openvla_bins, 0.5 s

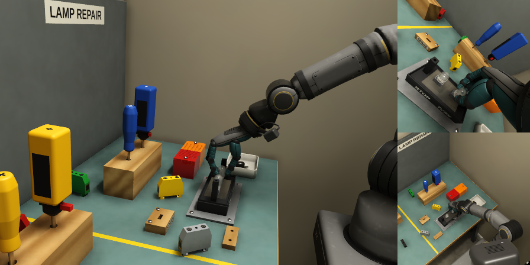R 53 88 772, -9 94 31, -97 -16 18, 11, tips 11 26 104, 20 50 105, 4 50 105. Base. Camera 385, 9 -94 -32

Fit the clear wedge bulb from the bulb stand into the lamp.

127 137 131 128 128 128 2 128 128 128 128 128 128 128 128 128 128 128 128
